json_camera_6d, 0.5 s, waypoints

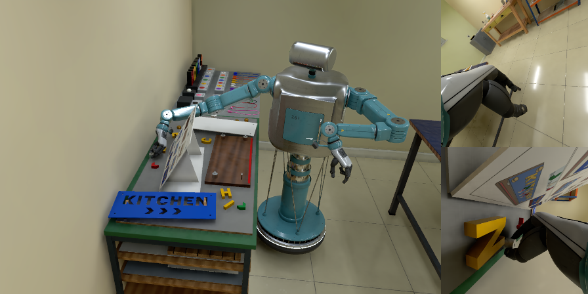R -363 41 1844, -64 76 7, 47 46 -75, 9, tips 15 29 124, 16 63 125, 6 43 71. L 525 137 1541, -2 86 50, -65 -40 65, 24, tips 16 -19 125, 15 -74 126, 7 -43 74. Base. Camera 1820, 2 -86 -50
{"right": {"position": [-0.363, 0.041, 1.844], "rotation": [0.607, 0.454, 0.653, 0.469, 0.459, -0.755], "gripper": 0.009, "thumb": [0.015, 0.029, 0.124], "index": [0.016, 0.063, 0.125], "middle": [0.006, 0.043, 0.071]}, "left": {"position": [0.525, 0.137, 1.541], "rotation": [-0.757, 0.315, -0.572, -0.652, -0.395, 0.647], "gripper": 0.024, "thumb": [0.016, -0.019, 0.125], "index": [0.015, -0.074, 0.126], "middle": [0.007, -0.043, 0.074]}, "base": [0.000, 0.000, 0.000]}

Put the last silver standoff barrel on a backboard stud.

{"right": {"position": [-0.362, 0.012, 1.827], "rotation": [0.607, 0.454, 0.653, 0.469, 0.459, -0.755], "gripper": 0.000, "thumb": [0.017, 0.045, 0.120], "index": [0.018, 0.049, 0.120], "middle": [0.006, 0.044, 0.065]}, "left": {"position": [0.525, 0.137, 1.541], "rotation": [-0.758, 0.315, -0.572, -0.652, -0.395, 0.647], "gripper": 0.025, "thumb": [0.016, -0.019, 0.125], "index": [0.015, -0.074, 0.126], "middle": [0.007, -0.044, 0.073]}, "base": [0.000, 0.000, 0.001]}
